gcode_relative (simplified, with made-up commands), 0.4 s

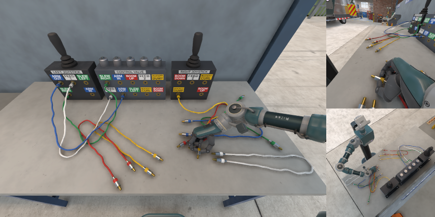R 360 -147 5, -51 19 -84, 22 97 8, 3, tips 17 32 109, 19 57 107, 7 44 67, -9 40 59, -21 40 54. Base. Head 0 47. Camera 132 -4 520, 68 0 -73, 0 -100 0

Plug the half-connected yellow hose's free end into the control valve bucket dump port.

G91 G1 X1.4 Y-0.1 Z8.5 A-0.5 B0.0 C0.6 S0.0
M100 (thumb) -2.0 -8.4 9.5
M100 (index) -1.9 7.2 9.5
M100 (middle) 0.0 0.0 -1.7
M100 (ring) 0.1 0.9 -1.5
M100 (little) -0.3 0.8 -1.0
